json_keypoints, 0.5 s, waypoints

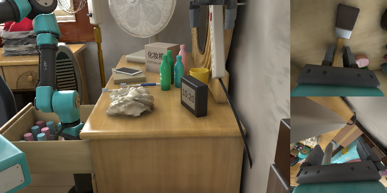R 670 -357 1025, 0 0 -100, 0 -100 0, 94. L 428 71 575, 0 0 -100, -19 98 0, 29. Camera -8 -739 1115, 67 65 -37, 68 -73 -5
{"right": {"points": [670.3, -357.4, 1144.6, 670.3, -300.4, 1024.6, 670.3, -414.4, 1024.6]}, "left": {"points": [428.6, 71.3, 694.8, 423.8, 95.1, 574.7, 433.1, 47.2, 574.8]}}

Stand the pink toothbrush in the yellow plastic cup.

{"left": {"points": [436.7, 81.9, 783.5, 427.6, 107.9, 663.4, 446.1, 55.3, 663.6]}}
